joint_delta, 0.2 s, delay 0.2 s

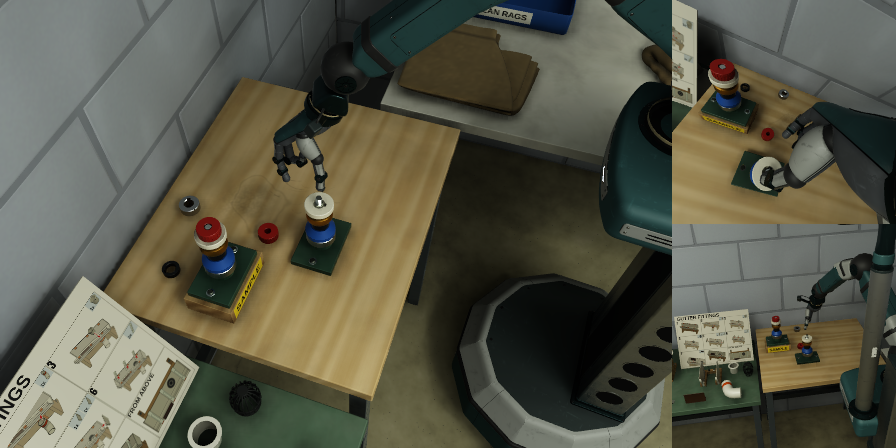R joints -21 42 90 25 38, 627 257 198, -24 30 -92, 94 -16 -30, 41, tips 15 8 124, 15 85 126, 6 43 74. Torso joints 721. Camera 299 850 1031, 23 -52 -82, -92 -39 -2

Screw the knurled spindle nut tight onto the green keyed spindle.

R503520476509510491t500508500i500492500m500500499
